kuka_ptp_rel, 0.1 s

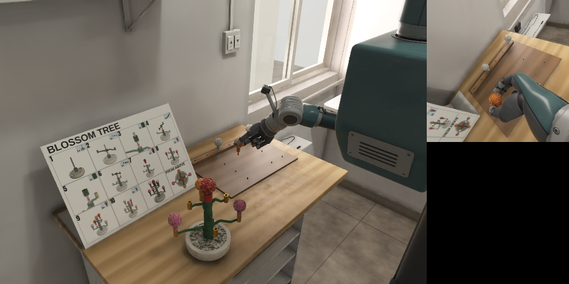R joints 8 36 -29 118 13 -70 132, 519 -126 146, 51 64 -57, 40 -77 -50, 30, tips 15 25 124, 24 69 125, 6 70 125, -10 41 63, -21 40 57. Torso joints 817. Camera -97 619 703, 61 -61 -50, -70 -71 1

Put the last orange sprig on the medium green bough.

PTP_REL {A1 -0.05, A2 -1.28, A3 -1.71, A4 3.77, A5 -1.49, A6 -3.65, A7 0.16}
GRIP(27.5)
